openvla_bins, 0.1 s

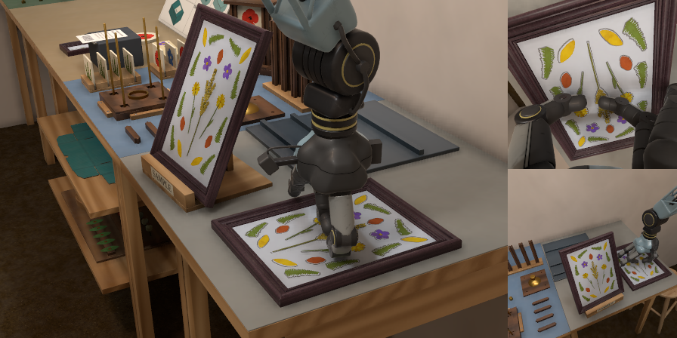R 111 100 1042, 3 87 50, -14 -49 86, 17, tips 0 -21 157, 30 124 157, 0 20 160, -30 125 157. Camera 560, -4 -90 -44

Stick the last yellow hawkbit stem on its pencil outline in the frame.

127 124 126 128 128 128 62 128 124 128 128 128 128 128 131 128 128 128 128
